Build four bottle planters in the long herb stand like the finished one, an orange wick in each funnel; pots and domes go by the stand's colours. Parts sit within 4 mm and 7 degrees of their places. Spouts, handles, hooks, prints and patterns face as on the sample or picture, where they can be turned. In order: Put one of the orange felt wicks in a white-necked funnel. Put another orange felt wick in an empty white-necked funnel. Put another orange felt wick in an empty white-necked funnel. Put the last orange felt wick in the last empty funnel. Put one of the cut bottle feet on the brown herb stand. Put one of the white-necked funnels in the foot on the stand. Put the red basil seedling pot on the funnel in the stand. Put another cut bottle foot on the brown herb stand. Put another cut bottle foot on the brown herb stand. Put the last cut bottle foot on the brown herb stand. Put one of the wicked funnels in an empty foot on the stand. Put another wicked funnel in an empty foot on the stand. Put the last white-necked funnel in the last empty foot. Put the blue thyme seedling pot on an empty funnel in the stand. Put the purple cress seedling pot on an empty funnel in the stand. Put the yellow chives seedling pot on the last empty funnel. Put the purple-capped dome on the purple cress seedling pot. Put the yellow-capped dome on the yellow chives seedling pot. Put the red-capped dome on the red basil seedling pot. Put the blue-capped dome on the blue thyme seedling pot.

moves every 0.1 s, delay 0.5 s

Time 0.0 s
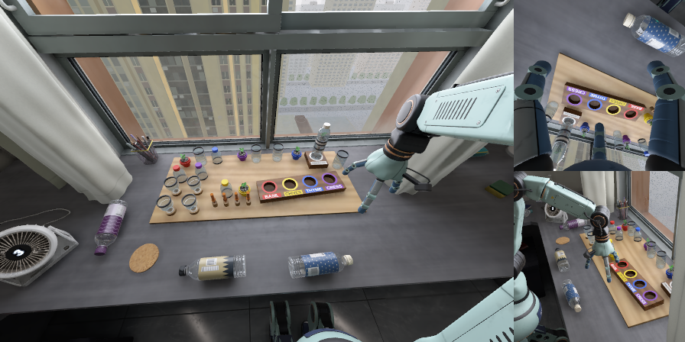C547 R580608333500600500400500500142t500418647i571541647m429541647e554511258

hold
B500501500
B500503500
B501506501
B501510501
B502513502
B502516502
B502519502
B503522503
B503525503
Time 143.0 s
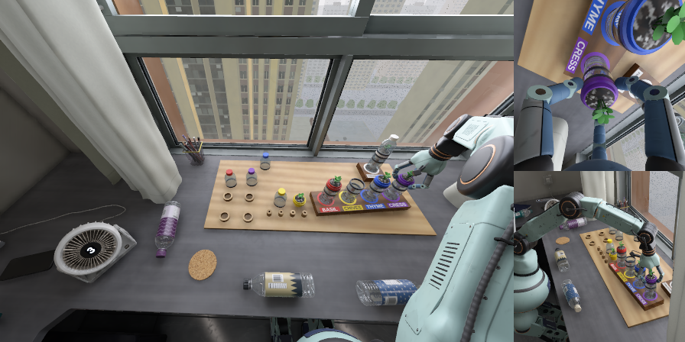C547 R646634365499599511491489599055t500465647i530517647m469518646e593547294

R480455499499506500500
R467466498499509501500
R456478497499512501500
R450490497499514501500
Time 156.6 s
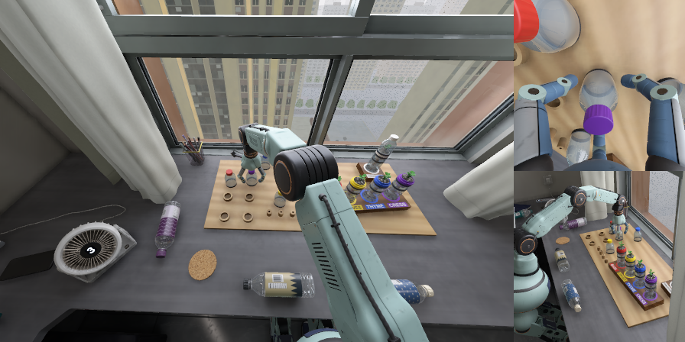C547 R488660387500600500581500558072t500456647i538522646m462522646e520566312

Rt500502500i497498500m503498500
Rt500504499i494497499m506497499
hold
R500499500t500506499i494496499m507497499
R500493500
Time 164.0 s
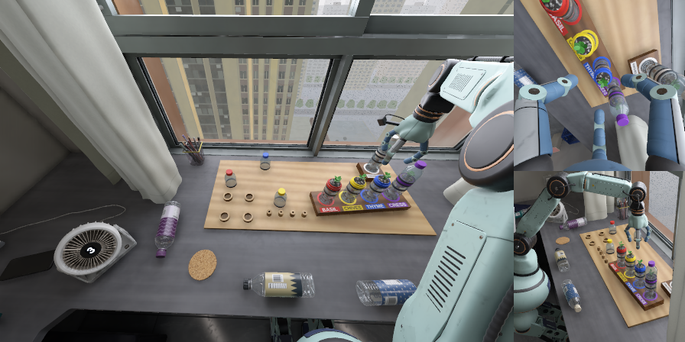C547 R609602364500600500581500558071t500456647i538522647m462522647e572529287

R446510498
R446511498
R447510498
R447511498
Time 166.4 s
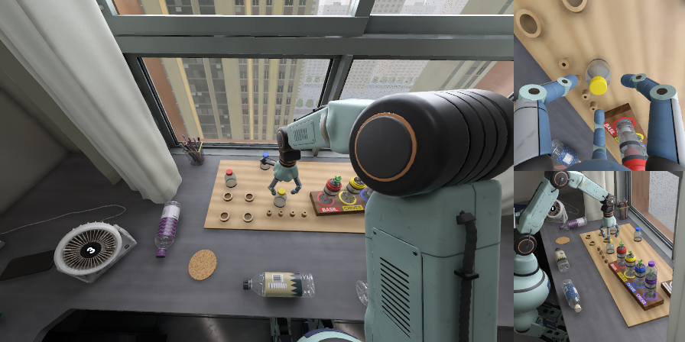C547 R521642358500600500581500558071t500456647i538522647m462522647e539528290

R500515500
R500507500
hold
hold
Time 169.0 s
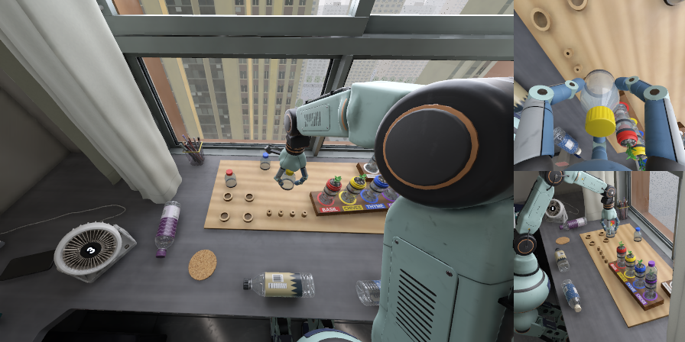C547 R526625358500600500581500558051t500467646i530517646m471517646e542522282

R550490501
R550491501
R551492502
R552494502
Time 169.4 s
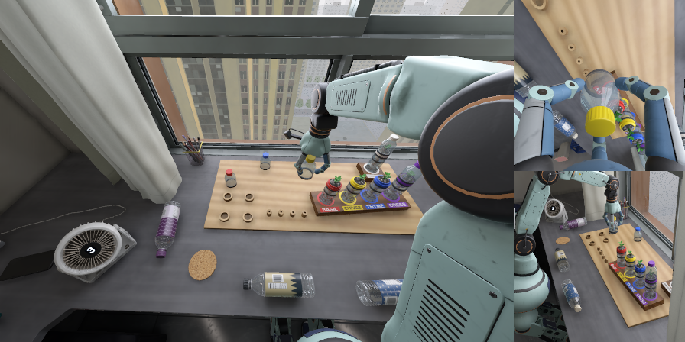C547 R543611359499600500581500558051t500467646i530517646m471517646e548519277

R551497501
R549504501
R542511501
R531515501
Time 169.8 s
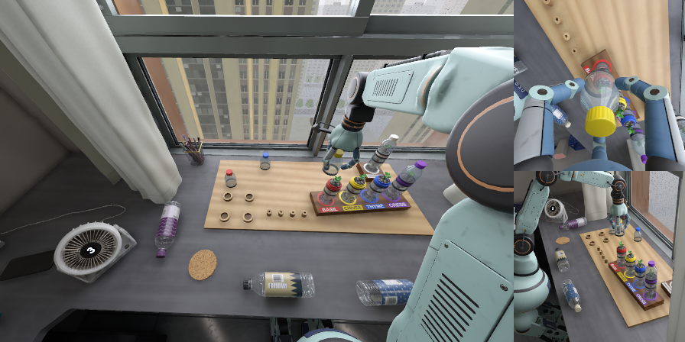C547 R564606360499600500581500558051t500467646i530517646m471517646e554519277

R519515500
R508511500
hold
R500501500
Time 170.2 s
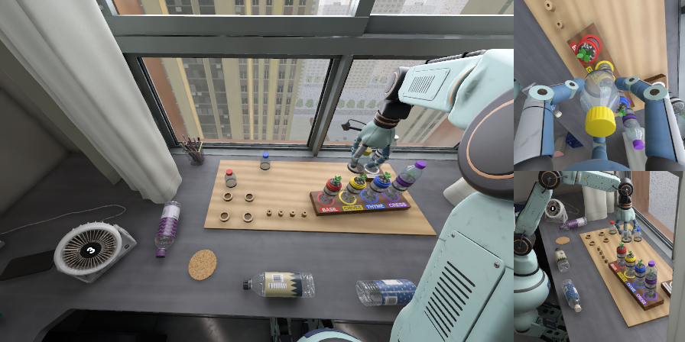C547 R586605361499600500581501558051t500467646i530517646m471517646e561521280

hold
hold
R500507499
R500515499
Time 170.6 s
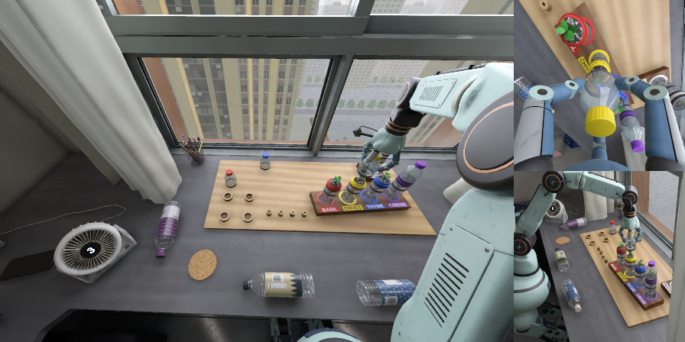C547 R596611361499600500581500558051t500467646i530517646m471517646e565524283

R500523500
R499526500
R499523500
R500516500
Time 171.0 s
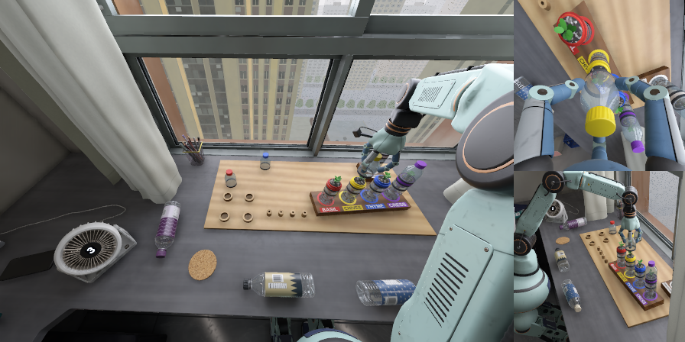C547 R596611361500600500581500558051t500467646i530517646m471517646e565524283

R500508500
hold
R500500500
hold
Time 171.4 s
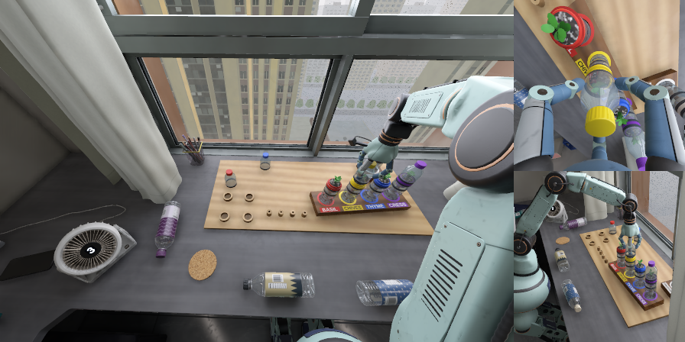C547 R596621361500600500581500558051t500467646i530517646m471517646e566526285

Rt500503499i496497499m504497499
R500501500t500501500i499499500m501499500
R500502500t500499500i501501500m499501500
Rt500497500i503502500m497502500
R500500500t500495500i504503500m496503500
R500493500t500490500i508505500m492505500
R500483500i506504500m494504500
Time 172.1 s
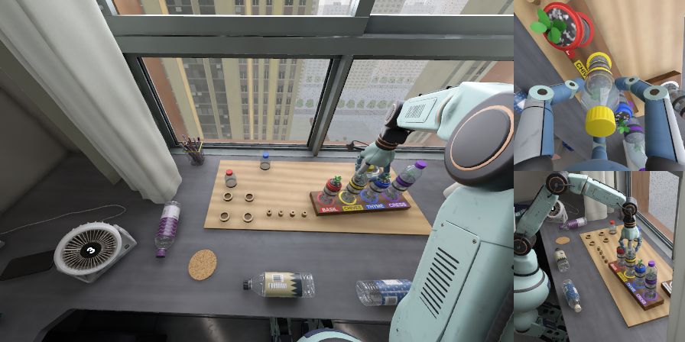C547 R596624361500600500581500558051t500467646i530517646m471517646e566527287

R500471499
R499461500
R495457501
R488461502
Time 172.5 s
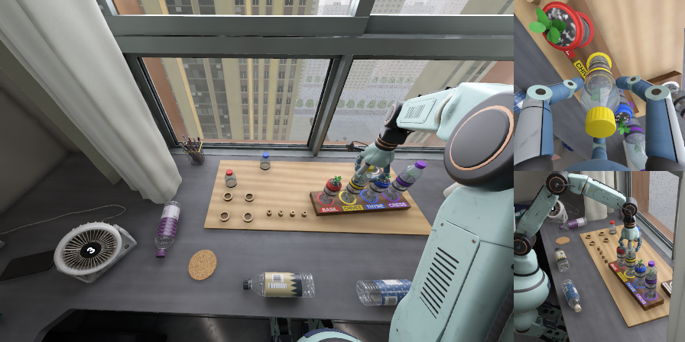C547 R596625361500600500581500558056t500465647i532518647m469518647e566527287

R475475505
R464491508
R455504509
R450511510
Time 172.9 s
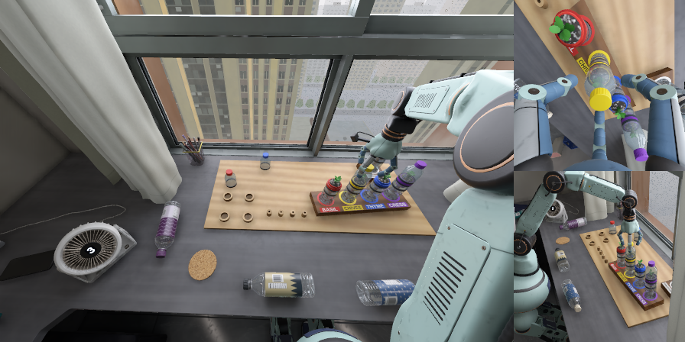C547 R596615361500600500581500558071t500456647i538522647m462522647e565524283

R448513510
R449513510501500501500
R449513510
R448512511
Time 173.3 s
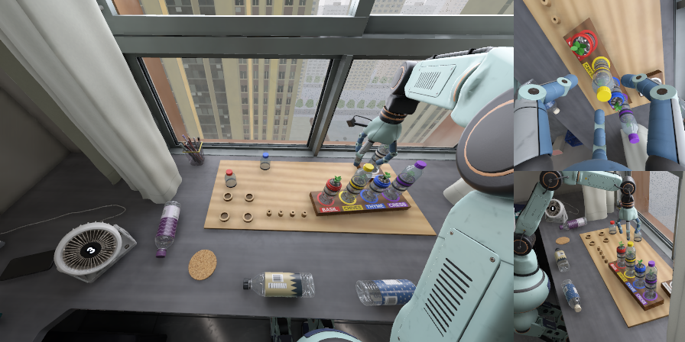C547 R586602363500600500581500558072t500456647i538522647m462522647e561522281

R448512511
R449513510
R449513510501500501500
R448513510
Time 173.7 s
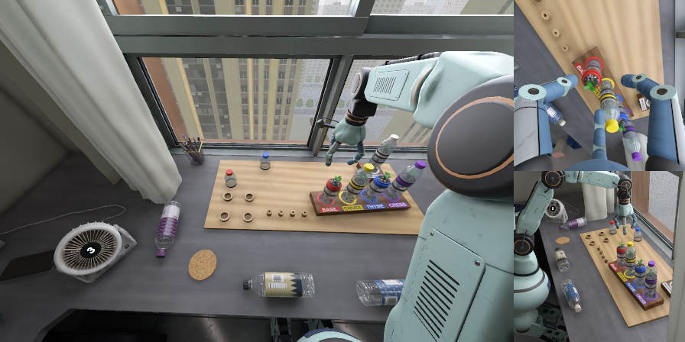C547 R564607367500600500581500558072t500456647i538522647m462522647e554522282

R449512510
R448513511
R449513511501500501500
R449513510
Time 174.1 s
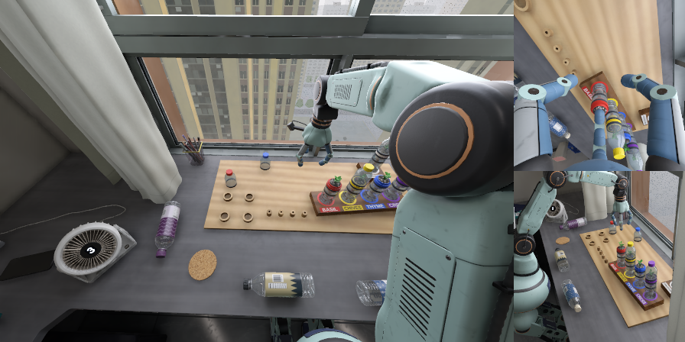C547 R541612371500600501582500558072t500456647i538522647m462522647e547525287

R449512509
R448513510
R449514510
R449515511501500501500
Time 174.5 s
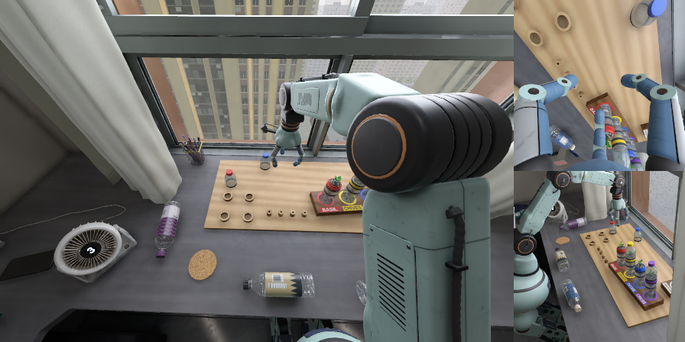C547 R518618375500600501582500558072t500456647i538522647m462522647e538531293

R450517510
R452521509
R458524509
R465526508
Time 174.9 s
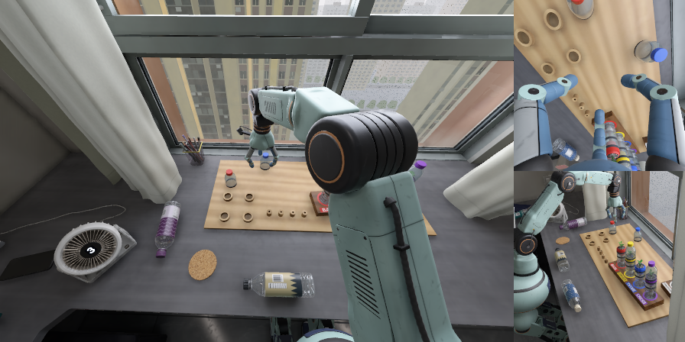C547 R499622378499600502582500558072t500456647i538522647m462522647e528540299

R476522505501500501500
R487516502
R495508501
R499503501
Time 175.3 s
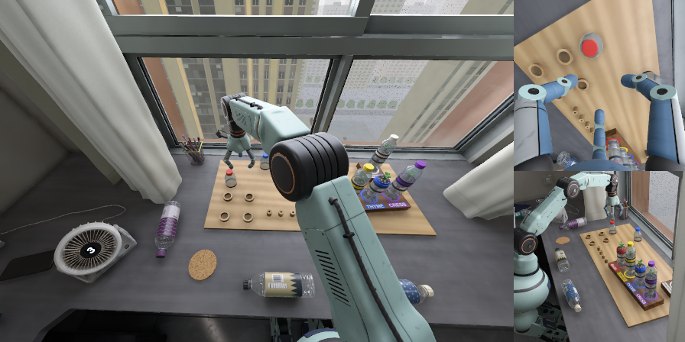C547 R474630383499600502582500558072t500456647i538522647m462522647e516555305

hold
hold
R499505499
R498511499
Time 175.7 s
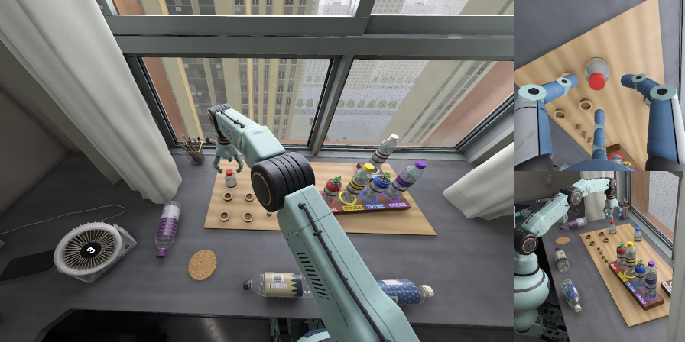C547 R463640385499600503582500558072t500456647i538522647m462522647e508568308

R499520499
R500528500
R500532500
R500531500
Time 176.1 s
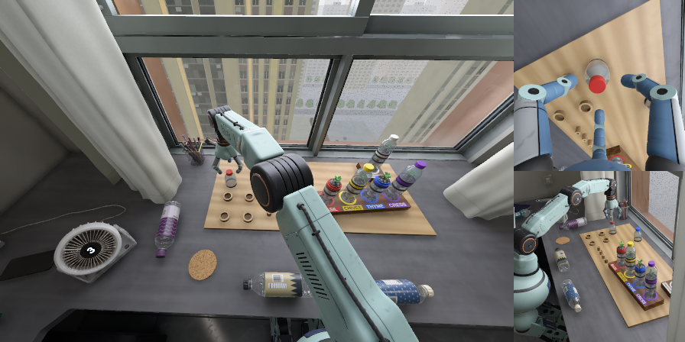C547 R463641385498600503582500558072t500456647i538522647m462522647e508569309

R500524500
R500516500
R500508500
hold
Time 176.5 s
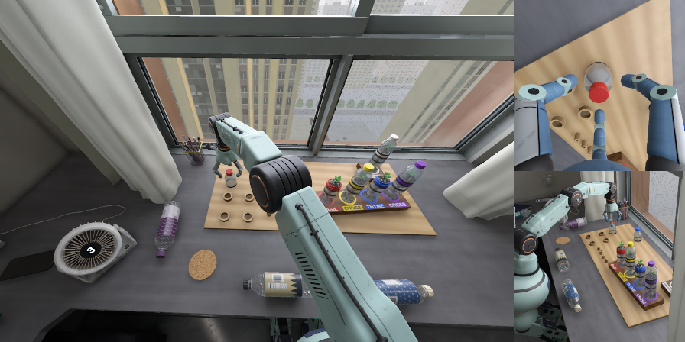C547 R462649385498600503582500558072t500456647i538522647m462522647e508571309

hold
hold
Rt500512500i490494500m510494500
hold
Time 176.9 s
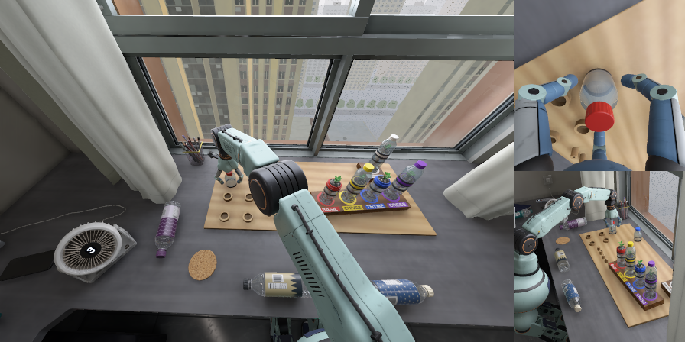C547 R462659384498600503582500558072t500456647i538522647m462522647e507576310

Rt500508500i493496500m507496500
Rt500504499i494497499m505497499
Rt500504499i494497498m506497498
Rt500505499i493496498m507496498
R500496500
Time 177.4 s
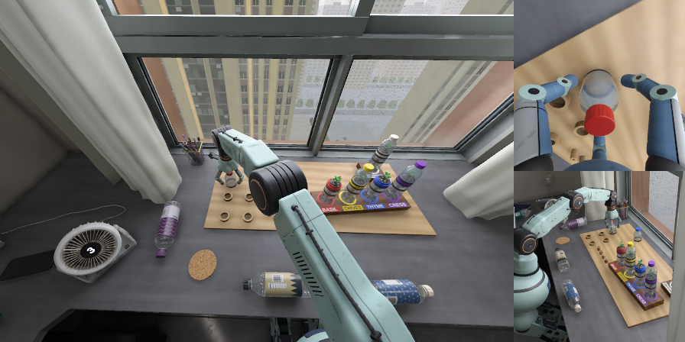C547 R462660384498600503582500558068t500458647i537521647m464521647e507576310

R500489500
R504479499
R512468497
R522463494
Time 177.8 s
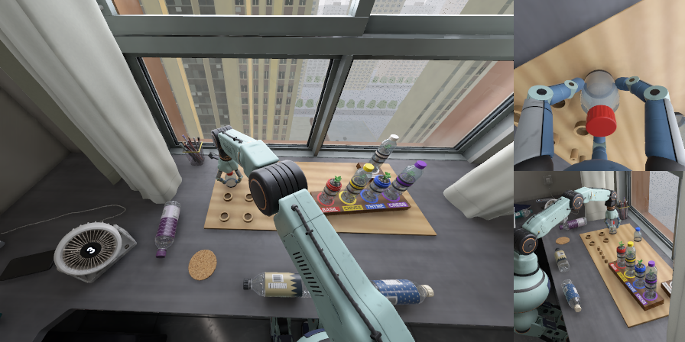C547 R462660384498600503582500558052t500467646i530517646m471517646e507576310

R532464491
R541467490
R545472489
R547476488
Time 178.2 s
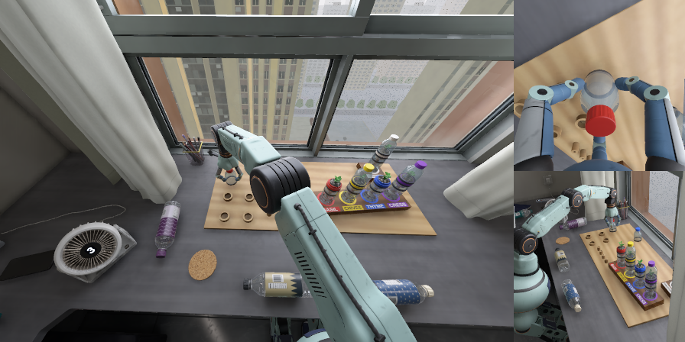C547 R464653384498600503581500558051t500467647i529517646m471517646e508573310

R548479487
R548480487
R549481487
R549481487
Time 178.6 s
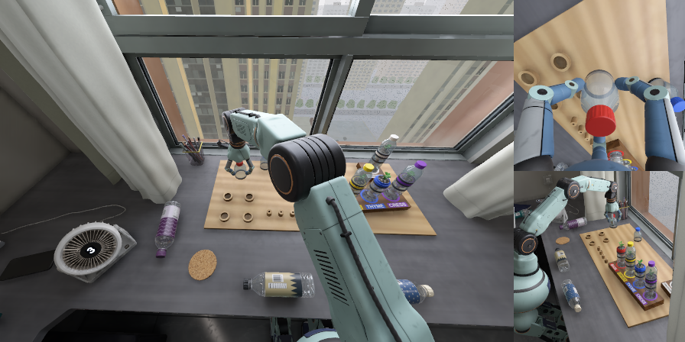C547 R478639381498600503582500558051t500467647i529517646m471517646e517554305

R548481488
R548481488
R548481487
R549480487
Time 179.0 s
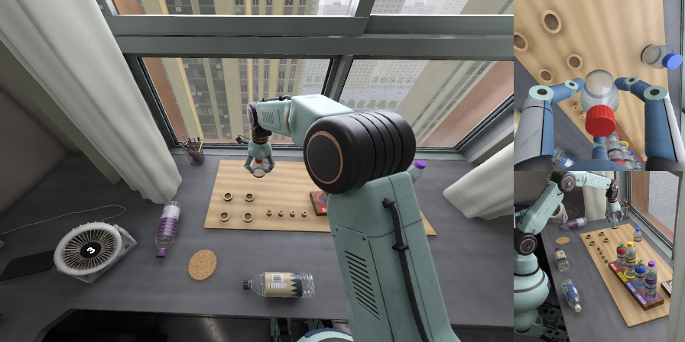C547 R499630375498600504582500558051t500467647i529517646m471517646e529539298

R549480488
R549481488
R548482487
R548483487
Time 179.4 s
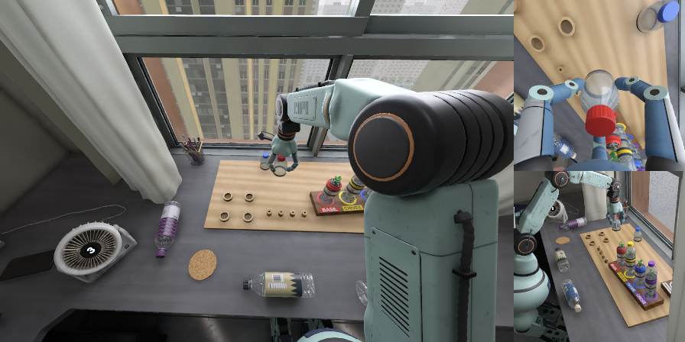C547 R520621370498600504582500558051t500467647i529517646m471517646e539528290

R550485487
R548490488
R544496489
R534503491499500499500
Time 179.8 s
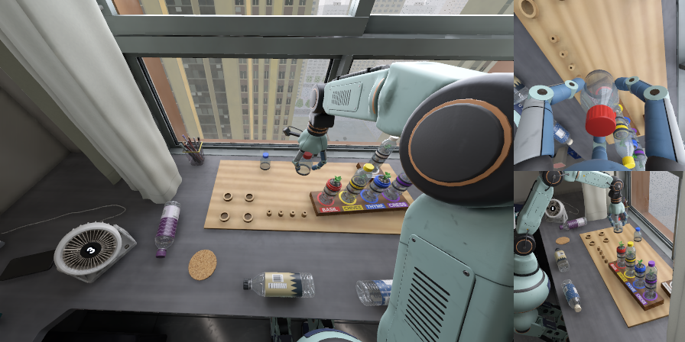C547 R542613365498600504582500558051t500467647i529517646m471517646e547522282

R522508494
R511509497
R504505499
hold
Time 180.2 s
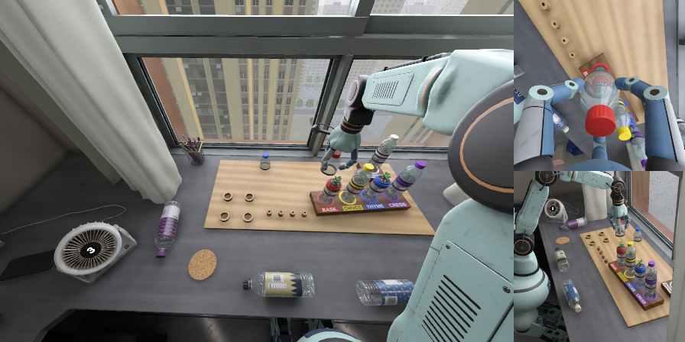C547 R563608360497600504582500558051t500467647i529517646m471517646e553518276

hold
R499507501
R498516501
R498523501
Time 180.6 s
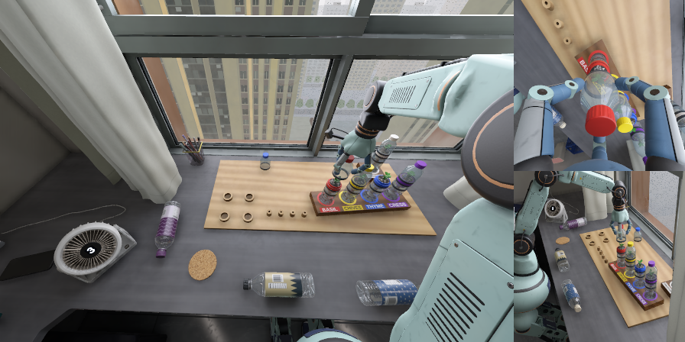C547 R572610358498600503582500558051t500467647i529517646m471517646e556518276

R499526501
R500523500i495496499m505496499
R500517500
R500508500
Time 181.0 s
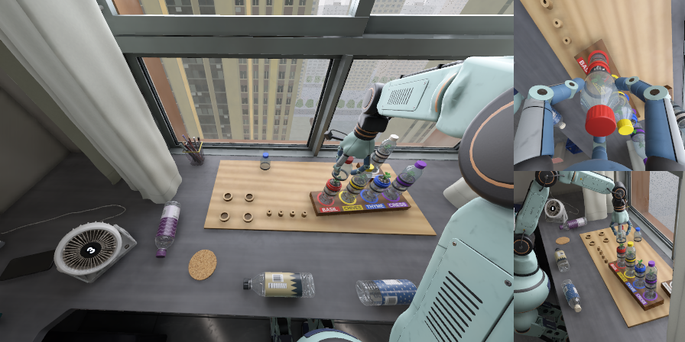C547 R571613358498600503582500558051t500467647i529517646m471517646e556519276

R500503500
hold
hold
R500501500t500504499i496498499m504497499
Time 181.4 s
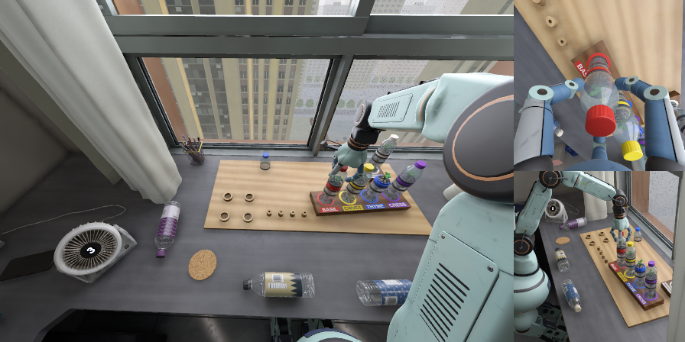C547 R571623358498600503582500558051t500467647i530517646m471517646e556521280

Rt500501500i499499500m501499500
R500501500t500499500i501501500m499501500
R500499500t500497500i503501500m497502500
R500493500t500495500i505502500m496503500
R500484500t500490500i508505500m492505500
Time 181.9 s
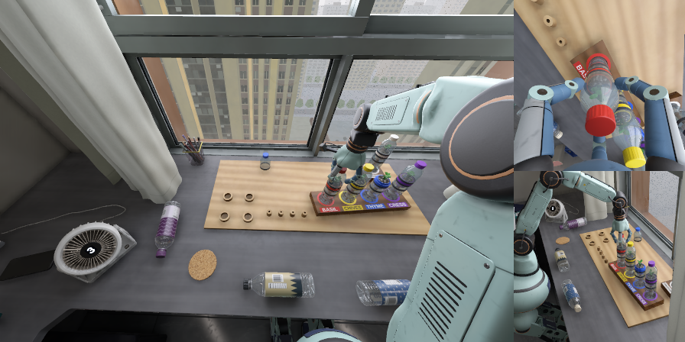C547 R571624358498600503582500558051t500467647i530517647m471517647e557521281

R500471500t500492500i506504500m494504500
R499460501
R495455504
R489457509501500500500
R480470517502500500500
